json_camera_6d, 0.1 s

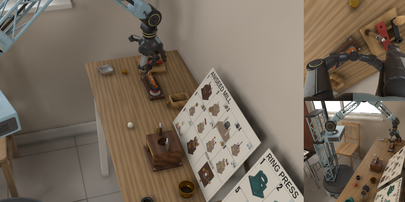R -10 -156 1882, 0 74 67, 46 -60 66, 22, tips 0 -25 157, 30 103 173, 0 20 159, -30 96 176. Camera 1156, 1 -77 -64
{"arm": {"position": [-0.010, -0.156, 1.882], "rotation": [-0.887, -0.309, 0.343, 0.462, -0.598, 0.655], "gripper": 0.022, "thumb": [0.000, -0.025, 0.157], "index": [0.030, 0.103, 0.173], "middle": [0.000, 0.020, 0.159], "ring": [-0.030, 0.096, 0.176]}}

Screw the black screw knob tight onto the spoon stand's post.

{"arm": {"position": [-0.011, -0.155, 1.881], "rotation": [-0.883, -0.314, 0.349, 0.470, -0.595, 0.652], "gripper": 0.008, "thumb": [0.000, -0.020, 0.155], "index": [0.030, 0.108, 0.170], "middle": [0.000, 0.012, 0.156], "ring": [-0.030, 0.096, 0.176]}}
